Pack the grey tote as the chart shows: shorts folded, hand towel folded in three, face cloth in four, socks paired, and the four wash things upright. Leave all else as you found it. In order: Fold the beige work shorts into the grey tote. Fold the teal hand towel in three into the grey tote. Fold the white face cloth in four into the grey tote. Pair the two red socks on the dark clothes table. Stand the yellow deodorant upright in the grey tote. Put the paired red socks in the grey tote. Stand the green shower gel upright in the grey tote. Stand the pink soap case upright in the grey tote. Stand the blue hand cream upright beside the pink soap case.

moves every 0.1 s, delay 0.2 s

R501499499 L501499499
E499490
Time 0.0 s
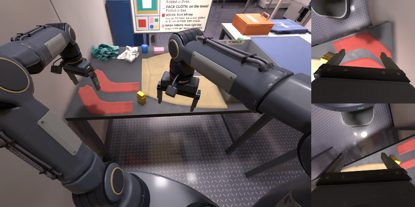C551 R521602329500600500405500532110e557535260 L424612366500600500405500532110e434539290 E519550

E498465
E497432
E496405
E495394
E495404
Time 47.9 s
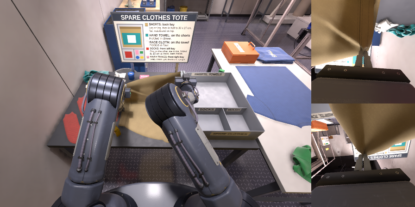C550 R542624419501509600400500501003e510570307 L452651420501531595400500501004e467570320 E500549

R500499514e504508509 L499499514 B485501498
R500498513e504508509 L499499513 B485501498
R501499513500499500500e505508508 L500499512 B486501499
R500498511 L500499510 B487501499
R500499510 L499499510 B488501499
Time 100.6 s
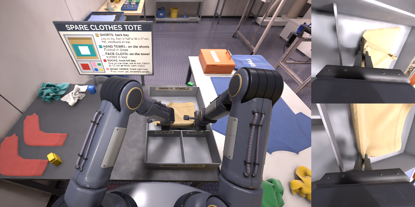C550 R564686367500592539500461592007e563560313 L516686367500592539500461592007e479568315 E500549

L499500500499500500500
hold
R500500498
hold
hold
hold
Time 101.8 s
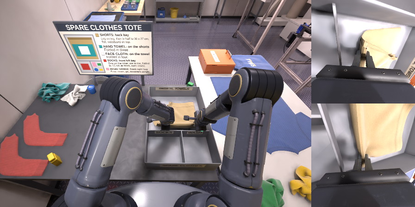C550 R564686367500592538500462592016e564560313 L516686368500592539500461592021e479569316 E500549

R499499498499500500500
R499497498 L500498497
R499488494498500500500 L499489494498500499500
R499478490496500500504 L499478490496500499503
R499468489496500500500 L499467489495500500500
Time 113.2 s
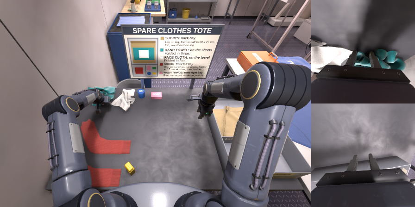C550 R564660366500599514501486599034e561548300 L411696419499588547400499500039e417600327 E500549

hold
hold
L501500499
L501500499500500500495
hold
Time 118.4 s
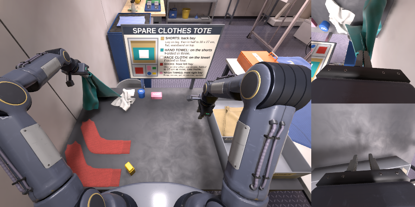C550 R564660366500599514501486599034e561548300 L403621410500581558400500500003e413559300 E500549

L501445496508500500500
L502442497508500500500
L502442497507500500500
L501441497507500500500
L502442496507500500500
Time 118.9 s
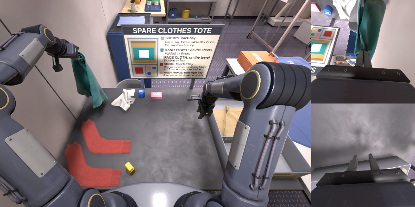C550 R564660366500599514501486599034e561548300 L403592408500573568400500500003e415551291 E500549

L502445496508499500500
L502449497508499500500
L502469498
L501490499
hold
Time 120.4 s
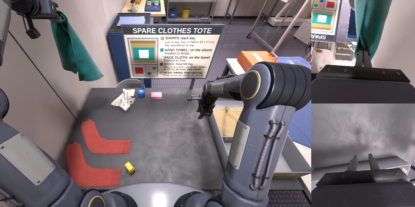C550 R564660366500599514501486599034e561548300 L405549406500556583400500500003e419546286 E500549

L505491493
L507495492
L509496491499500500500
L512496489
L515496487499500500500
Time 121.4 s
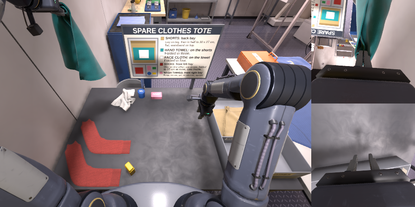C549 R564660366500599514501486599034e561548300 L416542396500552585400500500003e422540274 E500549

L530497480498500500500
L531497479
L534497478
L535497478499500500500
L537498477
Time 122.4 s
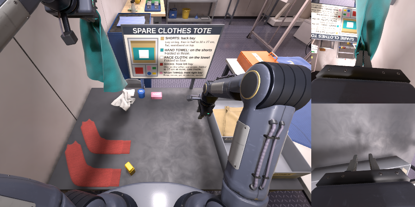C549 R564660366500599514501486599034e561548301 L452540374499555584400500499003e424536258 E500549

L543499473498500500500
L545499471
L547499470499500500500
L539499476
L519499487
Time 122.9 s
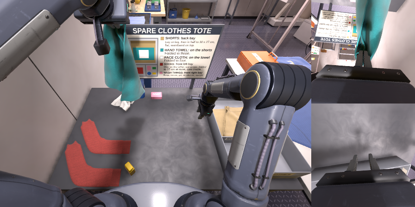C549 R564660366500599514501486599034e561548301 L476540360499557582400500499003e426536258 E500549

L504499496
L499499499
hold
hold
hold
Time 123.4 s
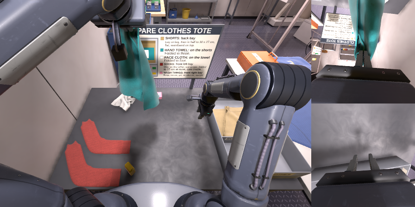C549 R564660366500599514501486599034e561548301 L483539355500557582400500500003e428536260 E500549

hold
hold
hold
hold
hold
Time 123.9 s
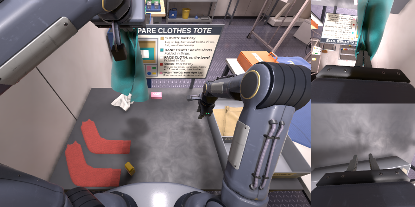C549 R564660366500599514501486599034e561548301 L483539355500557582400500500003e428536260 E500549

hold
hold
L500499500 B499500500
L499499502 B497500500
L499499503 B496499500
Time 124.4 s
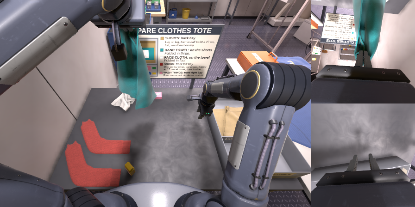C549 R564660366500599514501486599034e561548301 L483539355500557582400500500003e428536260 E500549

L499499504 B494499500
L499500506 B493499500
L498500507 B491498500
L498499508 B490498501
L499499510 B489498501
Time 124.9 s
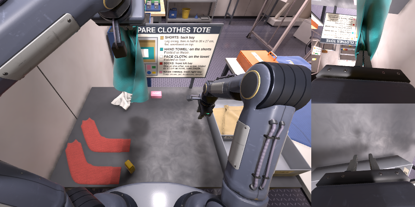C549 R564660366500599514501486599034e561548301 L483540358500557582400500500003e428535262 E500549

L498499511 B488498500
L497499512 B487498500
L498499513 B486498500
L498499513 B485497500
L497499514e502502513 B485497500
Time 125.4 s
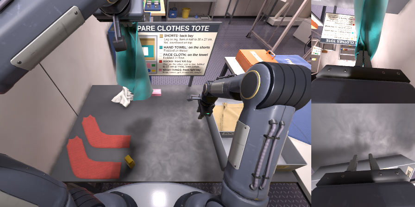C550 R564660366500599514501486599034e561548301 L482539365500557582400500500003e430536266 E500549

L497499515 B484497501
L497499515 B483497501
L498499514 B483497500
L498499515 B484497500
L497500516 B484497500
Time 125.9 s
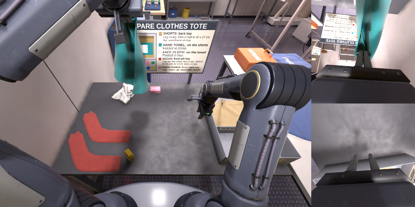C549 R564660366500599514501486599034e561548301 L480540373500558582400500500003e432536272 E500549

L497499515 B484497501
L497499514 B484498501
L497499513 B485498500
L497500514 B485497500
L498499513 B486497500
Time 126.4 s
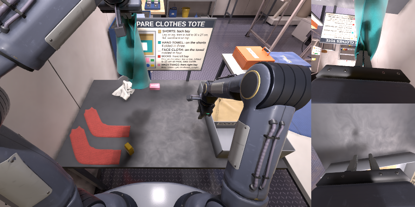C549 R564660366500599514501486599034e561548301 L479540382500557582400500500003e434538278 E500549

L499499512 B487498500
L498498510 B488498500
L498499510500501500500 B488498501
L499499508 B490498501
L499499507 B492499500
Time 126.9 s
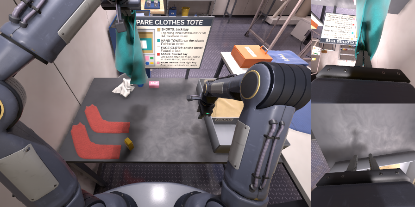C550 R564660366500599514501486599034e561548301 L478540390500558582400500500003e437539284 E500549

L498499506 B493499500
L498500505 B494499500
L499498502 B495499500
L500499501
hold
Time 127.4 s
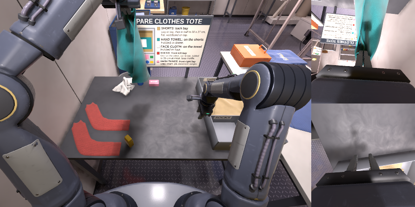C549 R564660366500599514501486599034e561548301 L477540394500558582400500501003e438540287 E500549

hold
hold
hold
L500499498
R497498499502498499500 L500500499
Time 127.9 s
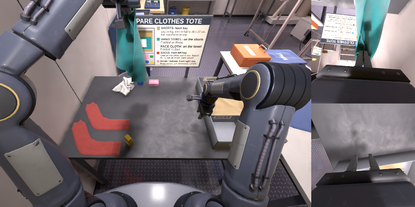C550 R564660366500599514501486599034e561548300 L477540394500558582400500500003e439541287 E500549

R491494500506493496500 L500501501
R486490500509489494503 L499502502
R484489499511487493500 L499502502501500500500
R484489499511487493500 L499503502
R485489499511487493500 L499503502
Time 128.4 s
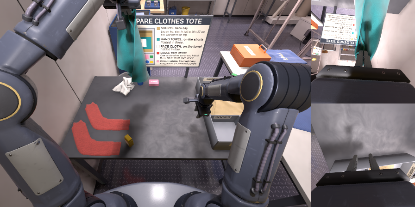C550 R560657366504597524488477597034e559545297 L478541395500557582400500501003e439541287 E500549

R484489500511487493500 L500503503
R484489500511487493500 L500502503501500500500
R485489500511487493503 L500502502
R485489500511487493500 L500502502
R485489500511487493500 L500502502
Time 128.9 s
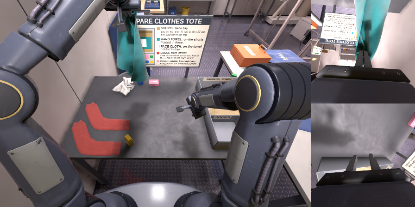C550 R552651367507589544462461584040e551540289 L477542397500557582400500501003e439541288 E500549

R484489500511487493500 L500503503501500500500
R484490499511487493500 L500503503
R485490499511487493500 L500502502
R485489500511487493504 L500502502
R485489500511487493500 L501502502501500500500
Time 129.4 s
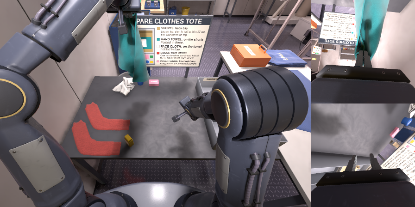C549 R543646367505578563438453563040e537539282 L477544399500556583400500501003e439542289 E500549

R485489500511487493505 L500502503
R484489500511487493500 L500502503
R485489500511487494504 L500503502
R485489499511487493500e472511494 L501503502501499500500
R485489500511488493500e472513495 L501502502
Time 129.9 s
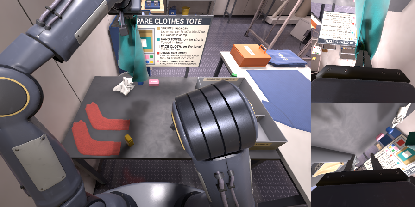C549 R535640367497563578419453535046e521542276 L478546402501555583400500501003e439542290 E500549

R484489500511487493500e476513497 L501502502501500500500
R485489500511487493503e480512499 L500502503
R486490499511487494500e483512501 L500503503
R485489499511487494500e484512503 L500503502
R485489500511487493500e486511504 L501502502501500500500
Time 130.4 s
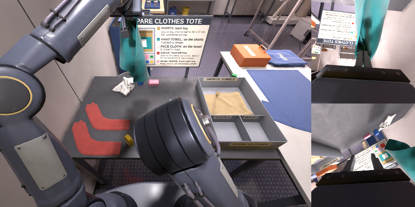C549 R527635368484548586409460505049e509547274 L478548404500555584400500500003e439543291 E500549

R485489500511487493500e488511506 L501502502
R486490500511487493500 L501502503
R485490500511487494504 L501502503
R485489499511487494500 L501502502501500500500
R485489499511487494505 L500502502
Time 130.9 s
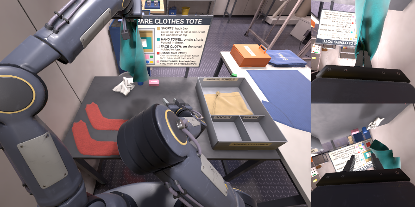C549 R518629368467533589407474475049e502553275 L478550406500554584400500500003e439543292 E500549

R485489499511487493500e493511509 L500501502
R485489500511487493503e494512510 L501502503
R486490500511487493500e496510511 L501503503
R488491500509489494500e498509510 L501502502501500500500
R493495499505494497500
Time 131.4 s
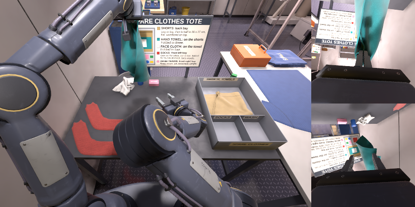C549 R510624368450521584414493450056e498558279 L478551408500553585400500500003e440544294 E500549

L500499498
hold
R501499499
hold
hold
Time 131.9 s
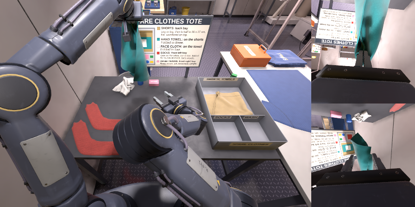C549 R507622368444518581418500443056e497560281 L478552408501553585400500500003e439544294 E500549

R501499499 L501499498
R502499499
hold
R501499499
hold
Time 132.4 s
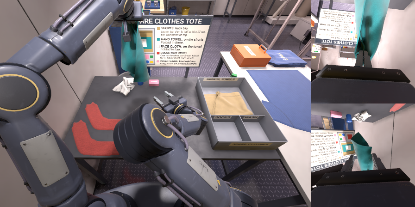C549 R508622368444518581418500443056e497560281 L478552408501553585400500500003e439544294 E500549

hold
hold
hold
hold
hold
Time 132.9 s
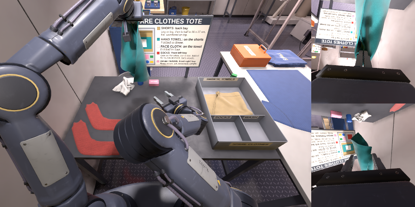C549 R508622369444518581418500443056e497560281 L478552408501553585400500500003e439544294 E500549

hold
hold
hold
hold
hold
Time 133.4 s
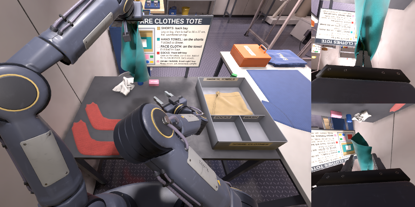C549 R508622369444518581418500443056e497560281 L478552408501553585400500500003e439544294 E500549

R508505504503494503500 L501493488
R515511508506488506500 L501486478
R517514511507486508500 L502483475
R513513510507486508500 L502484475
R509511510507486507500e529526547 L500484474
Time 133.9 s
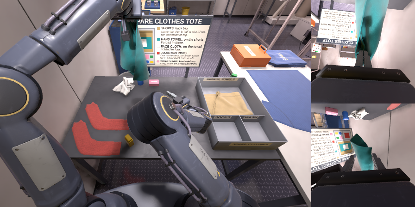C549 R511625371435510575424499435056e501563293 L478549403501553585400500500003e438542290 E500549

R506510510507487507500e533521539 L500485475
R504510510507487508500e536519535 L501485476
R503508510507487508500e536519530 L501486477
R500507511506487508500e533518525 L500486477
R495507511504487509500e531519521 L500487477
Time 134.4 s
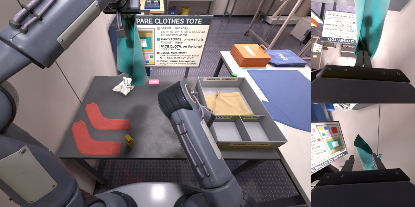C550 R515631377418491556443499418056e518576317 L478541390501553585400500501003e435539281 E500549

R490507511503488509500e527520518 L500487478
R486506512504488509500e525521516 L501487478
R482505511504488509500e524521514 L500488479
R478505511503487510500e523524513 L500488479
R474504512503487510500e521528512 L500488479
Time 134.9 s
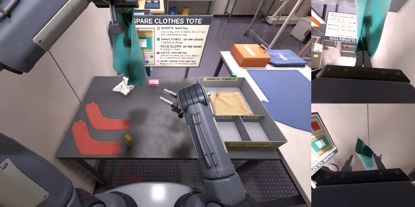C550 R510635384410472534465499406056e534586328 L478534379501553585400500501003e433537274 E500549

R473503512504488509500e516531510 L500489480
R483502507e510520506 L500493487
R494500501500498501500
R499499499
R500499499500500500500
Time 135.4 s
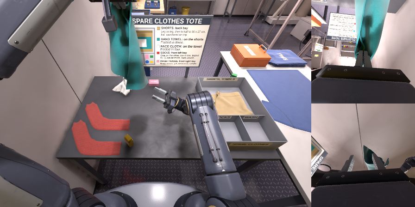C550 R499637390411458516482500402056e544599333 L478530370501553585400500500003e432536269 E500549

hold
hold
hold
R499500499
hold
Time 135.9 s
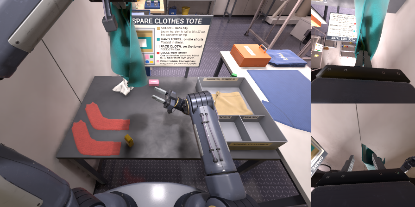C550 R499637390411458516483500402056e544599334 L478530371500553585400500500003e432536269 E500549

hold
hold
hold
hold
hold
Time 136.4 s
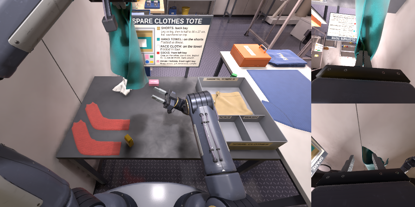C550 R499637390411458516483500402056e544599334 L478530371500553585400500500003e432536269 E500549

hold
hold
hold
hold
hold
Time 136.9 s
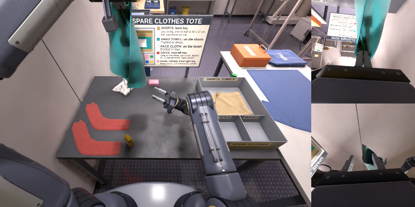C550 R499637390411458516483500402056e544599334 L478530371500553585400500500003e432536269 E500549

hold
hold
hold
hold
hold
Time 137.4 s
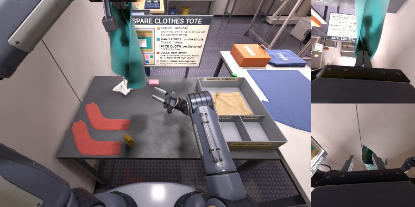C550 R499637390411458516483500402056e544599334 L478530371500553585400500500003e432536269 E500549

hold
hold
hold
hold
hold
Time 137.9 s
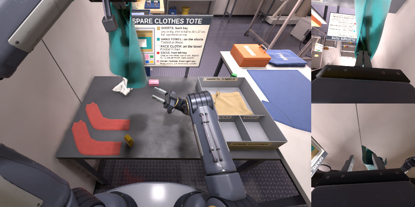C550 R499637390411458516483500402056e544599334 L478530371500553585400500500003e432536269 E500549

hold
hold
hold
hold
hold
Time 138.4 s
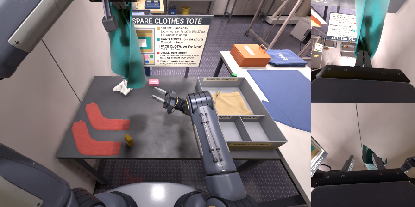C550 R499637390411458516483500402056e544599334 L478530371500553585400500500003e432536269 E500549

hold
hold
hold
hold
hold
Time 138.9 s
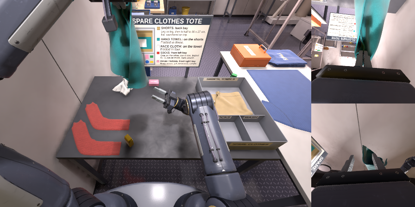C550 R499637390411458516483500402056e544599334 L478530371500553585400500500003e432536269 E500549

hold
hold
hold
hold
hold
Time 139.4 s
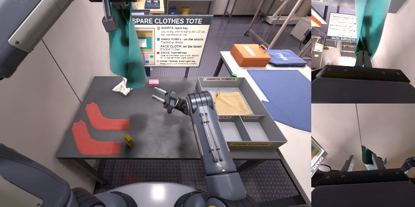C550 R499637390411458516483500402056e544599334 L478530371500553585400500500003e432536269 E500549

hold
hold
hold
hold
hold
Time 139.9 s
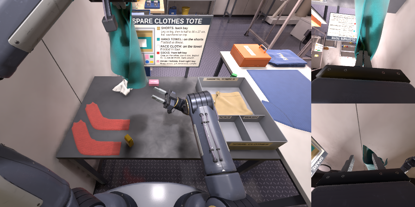C550 R499637390411458516483500402056e544599334 L478530371500553585400500500003e432536269 E500549

hold
hold
hold
hold
hold
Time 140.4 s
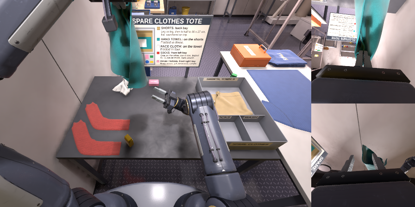C550 R499637390411458516483500402056e544599334 L478530371500553585400500500003e432536269 E500549

hold
hold
hold
hold
hold
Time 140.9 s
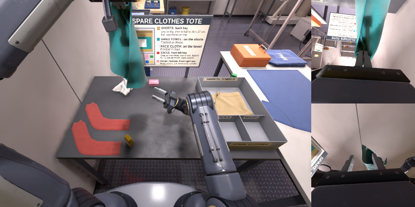C550 R499637390411458516483500402056e544599334 L478530371500553585400500500003e432536269 E500549

hold
hold
hold
hold
hold
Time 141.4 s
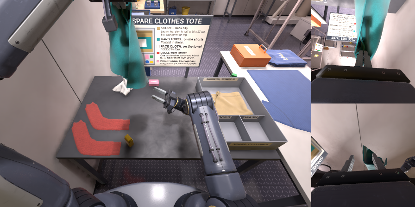C550 R499637390411458516483500402056e544599334 L478530371500553585400500500003e432536269 E500549

hold
hold
hold
hold
hold
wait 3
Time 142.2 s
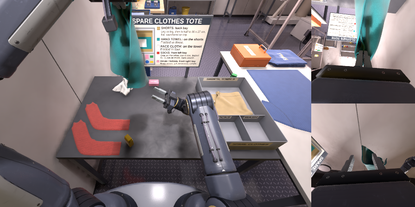C550 R499637390411458516483500402056e544599334 L478530371500553585400500500003e432536269 E500549

hold
hold
hold
hold
hold
hold
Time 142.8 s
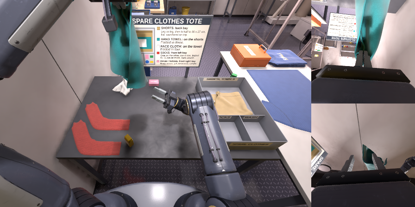C550 R499637390411458516483500402056e544599334 L478530371500553585400500500003e432536269 E500549

hold
R488495499501502504500e503500500
R477490499502503508500e505502501
R474487500502504510500e504504501
R475487500502504510500e497505500
R476486500502504510500
R477485501502503509500
